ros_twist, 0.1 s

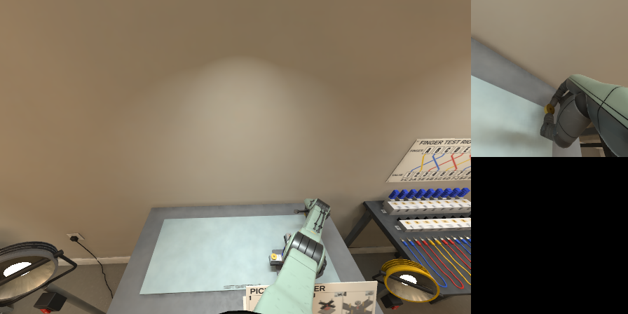R 746 -380 26, -2 -14 -99, 98 -18 1, 7, tips 23 40 128, 23 78 130, 8 54 76, -13 52 68. Base. Camera 118 5 908, 80 5 -60, 7 -100 0

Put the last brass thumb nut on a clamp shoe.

twist: {linear: {x: 0.004, y: 0.007, z: 0.129}, angular: {x: 0.00, y: 0.00, z: 0.00}}
gripper: {position: 0.000}
thumb: {thumb_x: 0.000, thumb_y: 0.000, thumb_z: 0.000}
index: {index_x: 0.000, index_y: 0.000, index_z: 0.000}
middle: {middle_x: 0.000, middle_y: 0.000, middle_z: 0.000}
ring: {ring_x: 0.000, ring_y: 0.000, ring_z: 0.000}
cmd_vel: {linear: {x: 0.000, y: 0.000}, angular: {z: 0.00}}
